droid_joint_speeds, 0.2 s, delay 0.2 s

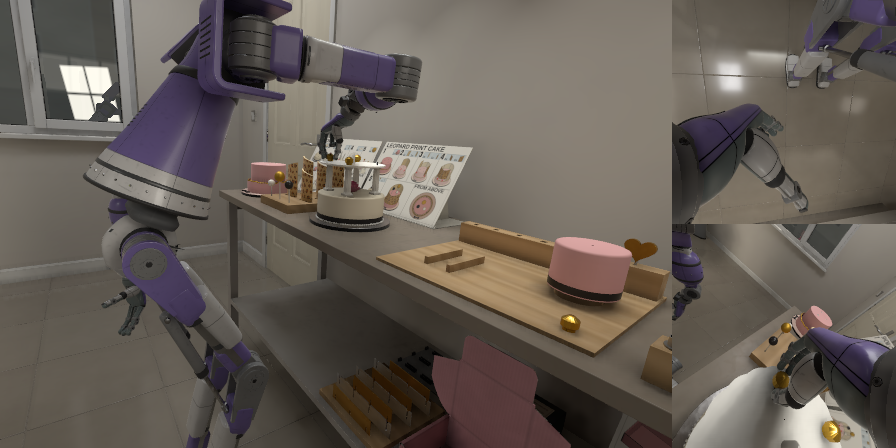R joints 109 18 -88 92 106 -59 -34, 435 102 1015, 0 0 -100, -21 98 0, 30, tips 15 25 124, 24 70 125, 6 69 125, -10 40 66. L joints -20 19 -5 51 67 -42 -14, -192 225 534, -69 -60 -40, -40 -14 90, 96, tips 15 12 123, 21 -106 124, 4 -106 125, -13 -107 122. Torso joints 460. Base. Camera -232 -890 1079, 56 79 -24, 82 -57 6

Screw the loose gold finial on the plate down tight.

[-0.02, -0.37, 0.09, -0.62, 0.14, -0.73, -1.03, 0.70, 0.000, 0.000, 0.000, 0.000, 0.000, 0.000, 0.000, 0.000, 0.000, 0.000, 0.000, 0.000, -0.01, 0.00, 0.00, 0.02, -0.02, 0.01, 0.02, 0.00, 0.000, 0.000, 0.000, 0.000, 0.000, 0.000, 0.000, 0.000, 0.000, 0.000, 0.000, 0.000, 0.000, 0.000, 0.000, 0.00]
